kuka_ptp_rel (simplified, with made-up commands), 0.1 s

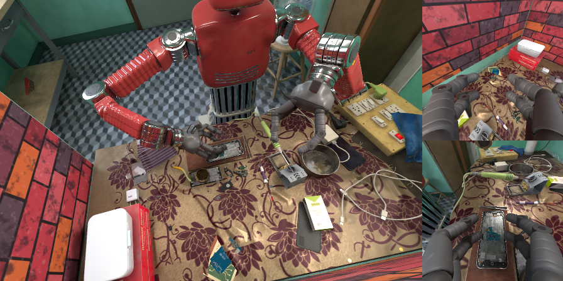R joints 85 66 -67 113 128 -63 33, 490 -159 84, -5 81 -59, 100 6 0, 47, tips 18 -32 147, 18 31 147, -18 29 146, -18 -29 146. L joints 87 16 -33 102 55 -86 105, 661 -5 290, 61 -61 -50, -71 -70 -1, 50, tips 18 33 147, 18 -33 147, -18 -33 147, -18 33 147. Torso joints 215. Camera 904 -186 744, -55 1 -84, 18 98 -11

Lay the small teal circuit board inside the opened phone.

R: PTP_REL {A1 3.30, A2 -0.26, A3 -0.97, A4 -0.23, A5 -0.29, A6 -2.02, A7 2.05}
R: GRIP(59.7)
